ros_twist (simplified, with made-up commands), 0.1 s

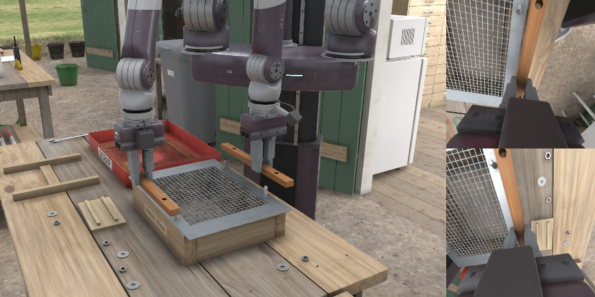R 455 -203 124, 1 0 -100, 72 -69 1, 19. L 311 31 124, 1 0 -100, -73 68 -1, 19. Base. Camera 1300 238 532, -90 -27 -34, -29 96 0

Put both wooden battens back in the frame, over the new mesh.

right_twist: {linear: {x: -0.008, y: 0.013, z: -0.006}, angular: {x: 0.00, y: 0.00, z: 0.00}}
right_gripper: {position: 0.000}
left_twist: {linear: {x: 0.003, y: -0.010, z: 0.000}, angular: {x: 0.00, y: 0.00, z: 0.00}}
left_gripper: {position: 0.000}
cmd_vel: {linear: {x: 0.000, y: 0.000}, angular: {z: 0.00}}
